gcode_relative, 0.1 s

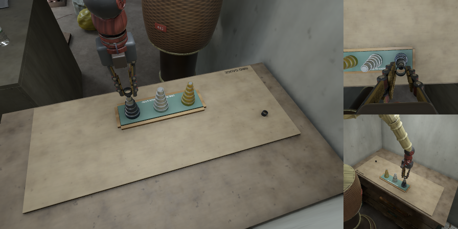R 593 122 163, 0 1 -100, 73 -68 0, 26. Camera 887 446 635, -50 -27 -83, -51 86 3

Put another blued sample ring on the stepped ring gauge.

G91 G1 X-0.1 Y0.1 Z-0.5 A0.0 B0.0 C0.0 S17.3
